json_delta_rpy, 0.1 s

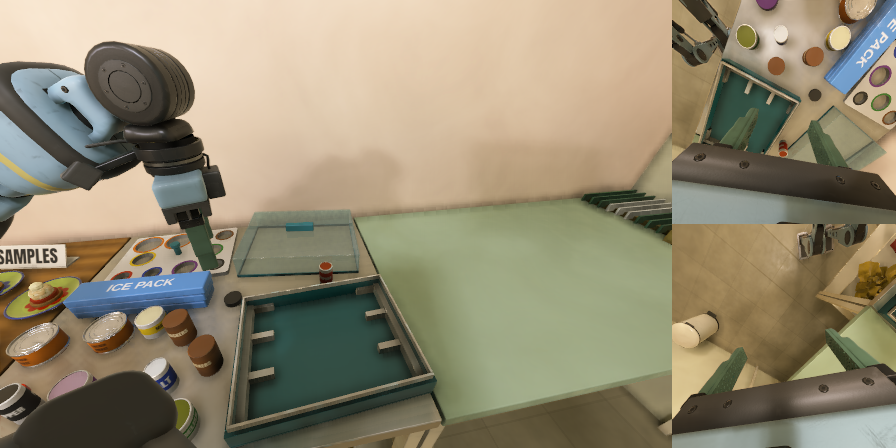R 340 -369 337, 0 0 -100, 0 100 0, 110. L 365 355 232, 0 -1 -100, 53 85 0, 70. Base. Head 30 32. Camera 212 44 450, 74 42 -53, 49 -87 0

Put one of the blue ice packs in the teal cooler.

{"left": {"position": {"x": -4.2, "y": 21.9, "z": -10.1}, "rotation": {"roll": -0.1, "pitch": 0.0, "yaw": -2.1}}}
